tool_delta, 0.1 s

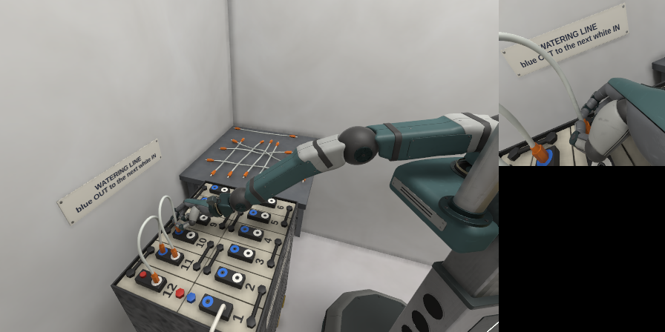R -245 564 529, -70 49 -53, -61 0 80, 0, tips 17 36 105, 19 53 108, 7 43 65. Base. Camera 1479, 0 54 84, 100 1 0

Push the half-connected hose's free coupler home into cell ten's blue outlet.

R496499503500500500500t503520487i505478484m500501498 B500500500
